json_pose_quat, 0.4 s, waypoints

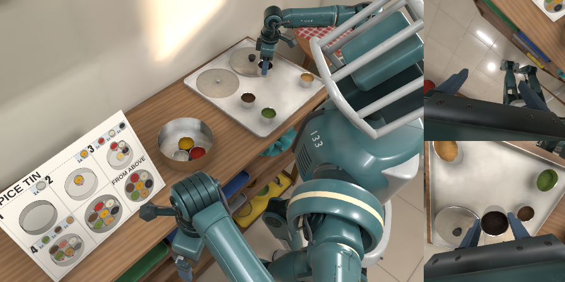R 347 -472 133, -1 -1 -100, -13 99 -1, 57. L 285 350 332, 0 0 -100, 0 -100 0, 110. Base. Camera 172 581 1006, 22 -58 -79, -93 -36 0
{"right": {"position": [0.347, -0.472, 0.133], "rotation": [0.003, 0.067, -0.998, 0.006], "gripper": 0.057}, "left": {"position": [0.285, 0.350, 0.332], "rotation": [0.000, -1.000, 0.000, 0.000], "gripper": 0.110}, "base": [0.000, 0.000, 0.000]}

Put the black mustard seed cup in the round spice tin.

{"right": {"position": [0.418, -0.336, 0.133], "rotation": [0.002, 0.123, -0.992, 0.004], "gripper": 0.047}}
